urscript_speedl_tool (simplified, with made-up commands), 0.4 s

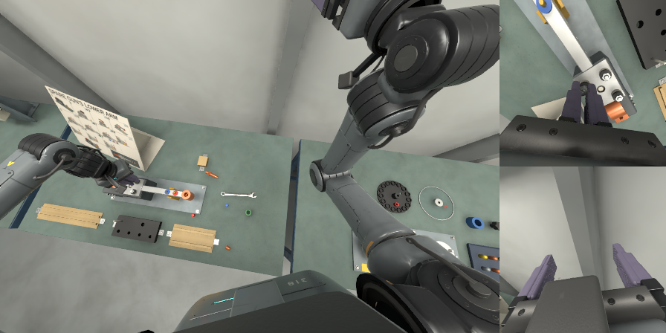R 154 160 369, -21 14 97, 98 0 21, 94. L -469 651 155, -1 100 0, -80 0 -60, 12. Base. Camera 828, 0 95 31, 100 0 0

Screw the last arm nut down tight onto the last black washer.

right: speedl(in_tool([0.000, 0.000, 0.000, 0.00, 0.00, 0.00]), a=5)
right: rq_move(0)
left: speedl(in_tool([-0.022, 0.015, 0.030, 0.02, 0.01, -0.32]), a=5)
left: rq_move(255)
set_base([0.000, 0.000, 0.000])
